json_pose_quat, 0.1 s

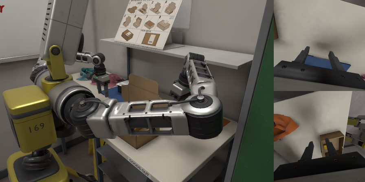R 418 -234 179, -4 24 -97, -100 -7 3, 40. L 366 276 92, 6 -1 -100, -4 100 -1, 65. Base. Camera -152 -672 550, 59 71 -39, 77 -63 0
{"right": {"position": [0.418, -0.234, 0.179], "rotation": [0.073, -0.724, 0.679, 0.098], "gripper": 0.040}, "left": {"position": [0.366, 0.276, 0.092], "rotation": [0.032, -0.018, 0.999, -0.006], "gripper": 0.065}, "base": [0.000, 0.000, 0.000]}

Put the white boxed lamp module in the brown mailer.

{"right": {"position": [0.419, -0.234, 0.178]}, "left": {"position": [0.400, 0.331, 0.086], "rotation": [0.057, -0.018, 0.998, 0.002]}}
